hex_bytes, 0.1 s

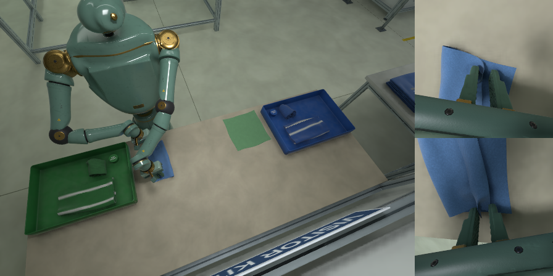R -311 1072 504, 34 94 3, -88 33 -33, 17. L -230 1072 300, 30 95 -6, -90 26 -35, 18. Base. Camera 1094, 4 89 46, 100 -4 0

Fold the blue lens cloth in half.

8058187FB7847F6804BDA7FE8187FD79C7F77FCCEE800800800
